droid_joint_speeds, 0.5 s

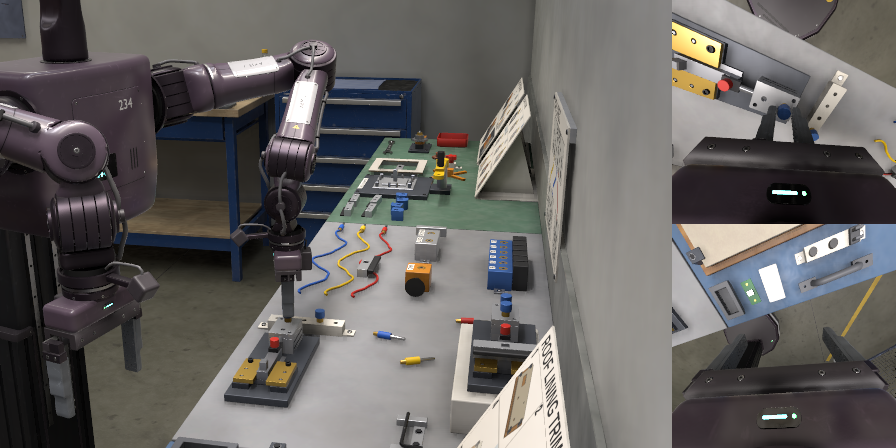R joints -22 121 15 124 -65 18 138, 384 -342 211, 0 0 -100, 0 -100 0, 110. L joints 105 50 -127 128 -63 -8 -166, 343 198 86, 0 0 -100, -53 85 0, 22. Torso joints 808. Base. Camera 1018 -998 694, -41 86 -31, 90 43 -1

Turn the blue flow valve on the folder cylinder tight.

[-0.01, 0.00, 0.00, 0.00, 0.01, -0.01, 0.00, 0.00, -0.07, 0.03, 0.06, -0.01, -0.03, -0.03, 0.95, 0.79, 0.004, 0.000, 0.000, 0.000]
